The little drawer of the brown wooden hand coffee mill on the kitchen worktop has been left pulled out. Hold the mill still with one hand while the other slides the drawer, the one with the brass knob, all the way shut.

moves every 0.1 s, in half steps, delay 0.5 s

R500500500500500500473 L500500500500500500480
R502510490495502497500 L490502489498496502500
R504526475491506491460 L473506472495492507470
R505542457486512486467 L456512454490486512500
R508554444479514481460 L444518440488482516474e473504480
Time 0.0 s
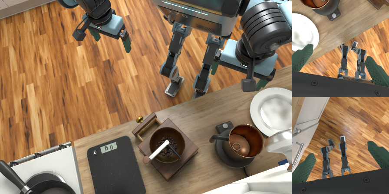C568 R455653357500600500411500546110e405614413 L546644315500600501411500546110e620596334

R511560438477516479468 L439520433487480518500e469510472
R510562436476516477460 L439520431485480519474e470520464
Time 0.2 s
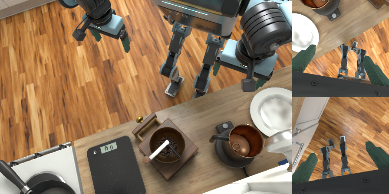C568 R455654357501600498411502547089e405615413 L546644314499600500411499545090e620596334

R510560436474516478469 L439522431485480519500e470522464
R510560436474516478500 L439524431485480519500e467520469
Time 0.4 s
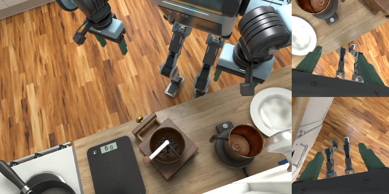C568 R456658352506600493414508550060e404618412 L541646309495600497409497540070e617596333

R510560436474518478500 L439526433485480521500e468526466
R510560436474518478500 L441532434485478521500e470530466
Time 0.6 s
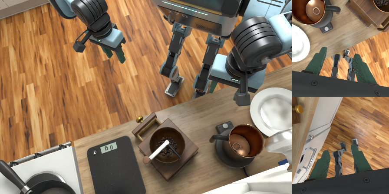C568 R457665346513598484418519554031e402623412 L534648302489599492406493533050e613597330

R508550444477514481500 L451534445488482516500e475532467
R505538457484510486500 L466532461490486514500e484528476
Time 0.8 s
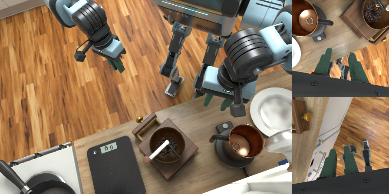C568 R458671338519595474423531556002e400628411 L528650295484598485404488527030e610599326

R502522473489506492500 L481522481493492509500
R502510490 L495510493
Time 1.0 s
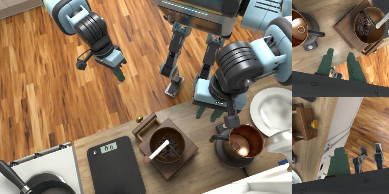C568 R459678331525590464430542558000e399633411 L521653287479595479404483520030e606602322

R502500500498502498500
hold
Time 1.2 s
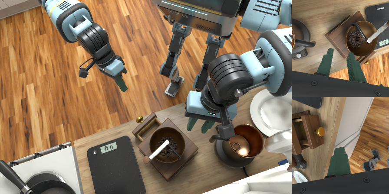C568 R460684325529585455437552557000e398638410 L516657281475593473403478514030e603605319

hold
R501508494 L495510497
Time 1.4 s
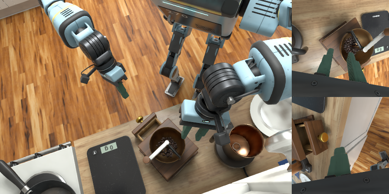C568 R460686322531582451440556557000e398641409 L513660278473591470404475511030e602607317

R504516485 L491524491e494514489
R508526476 L486540486e490532477
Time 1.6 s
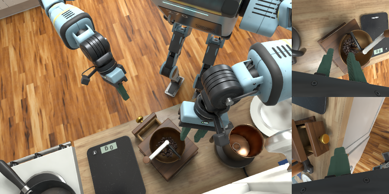C568 R461686322531581450440557556000e398641410 L513660278472591469404474511030e602607317

R513534468 L483552480e486538474
R517534463 L485552480
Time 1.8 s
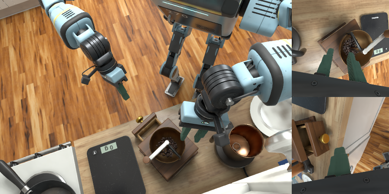C568 R461686322531581450441557557000e398641410 L513660278472591469404474511030e602607317

R520530462 L486540486498500500470
R521520466 L491522493
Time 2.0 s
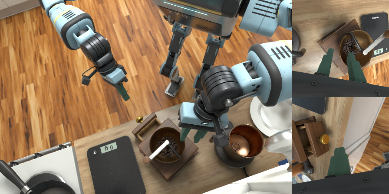C568 R461688320531581450441557557000e398642408 L512662277472591469404475511030e601608316

R518512475 L498508498
R512504484
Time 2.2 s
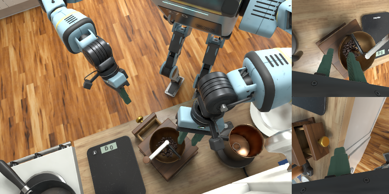C568 R462692317531581450441557557000e400643405 L511668275472591469404475511030e599613313

hold
L500500500500502502500
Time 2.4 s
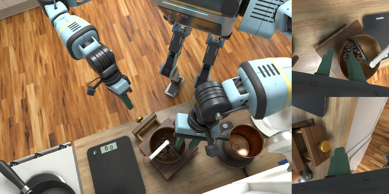C568 R464695313531581451441557557000e402645400 L509673273472591469404475511025e598614312

hold
hold
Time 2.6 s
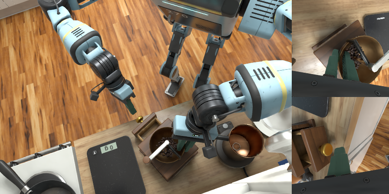C568 R467697310531581450440557557000e404645397 L509673273473591468404475511007e597615311

R506500497 L500502500
R513500490e510494486
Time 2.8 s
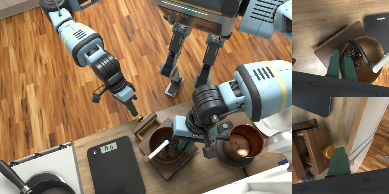C568 R467697309531581450441557557000e404646396 L509673273473591468404475511007e597614311

R520500483e515494479 L500504500
R523500476e518498475
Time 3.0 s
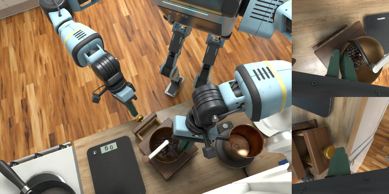C568 R467697309531581450441557557000e404646396 L509673273473591469404475511007e597615311

R524498472e524496470
R528498471
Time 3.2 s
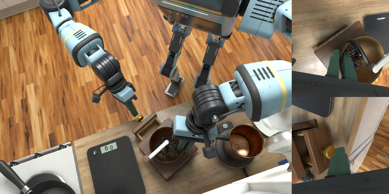C568 R467697309531581450441557557000e404646396 L509673273473591469404475511007e597615311

R528498469
R528498471
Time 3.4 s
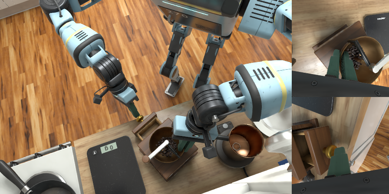C568 R469697307531581450441557557000e406645394 L509673273473591469404475511007e597615311

R522498474
R519498481
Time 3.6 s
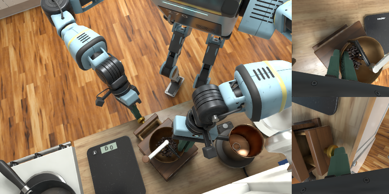C568 R471697304530581451441557557000e408645391 L509673273473591469404475511007e597615311

R512498488
hold
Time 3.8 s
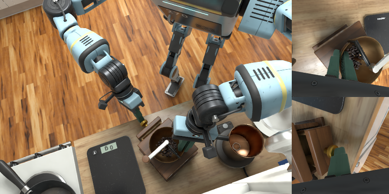C568 R474697301530582451441557557000e411644388 L509673273473591469404475511007e597615311

hold
R495498507
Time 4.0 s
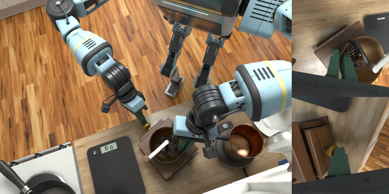C568 R476697299530582451441557557000e413645385 L509673273473591469404475511007e597615311

R487498518 L498504502500502502523
R478496528 L498502502
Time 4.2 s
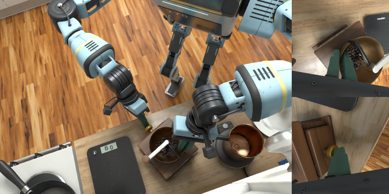C568 R477697297530582451441557557000e414645384 L509673273473591469404475511007e597615311

R472492531
R470484539 L500494500
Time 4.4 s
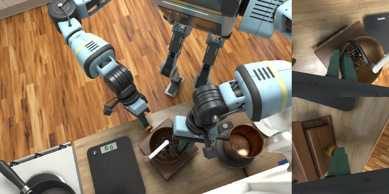C568 R477697297530582451441556557000e414645384 L509673273473591469404475511007e597615311

R469478545500500500516 L503490504500500500500
R467472550 L510468511
